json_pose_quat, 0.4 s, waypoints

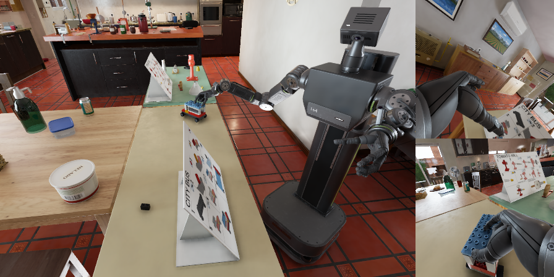R 363 -672 868, 72 16 -67, 22 -97 0, 30, tips 13 11 104, 13 70 106, 5 37 56, -8 35 50, -18 34 45. L 515 233 1095, 81 -55 -23, -56 -83 1, 81, tips 13 10 103, 18 -89 104, 3 -89 105, -11 -90 102, -24 -88 86. Base. Camera 1058 364 1425, -49 -67 -55, -80 60 -1
{"right": {"position": [0.363, -0.672, 0.868], "rotation": [0.045, -0.909, -0.102, -0.401], "gripper": 0.030, "thumb": [0.013, 0.011, 0.104], "index": [0.013, 0.070, 0.106], "middle": [0.005, 0.037, 0.056], "ring": [-0.008, 0.035, 0.050], "little": [-0.018, 0.034, 0.045]}, "left": {"position": [0.515, 0.233, 1.095], "rotation": [0.184, 0.750, -0.228, 0.593], "gripper": 0.081, "thumb": [0.013, 0.010, 0.103], "index": [0.018, -0.089, 0.104], "middle": [0.003, -0.089, 0.105], "ring": [-0.011, -0.090, 0.102], "little": [-0.024, -0.088, 0.086]}, "base": [0.000, 0.000, 0.000]}

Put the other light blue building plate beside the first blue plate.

{"right": {"position": [0.363, -0.671, 0.857], "rotation": [0.046, -0.910, -0.102, -0.400], "gripper": 0.016, "thumb": [0.015, 0.039, 0.097], "index": [0.015, 0.042, 0.100], "middle": [0.005, 0.038, 0.054], "ring": [-0.009, 0.036, 0.048], "little": [-0.018, 0.034, 0.043]}, "left": {"position": [0.515, 0.233, 1.096]}}
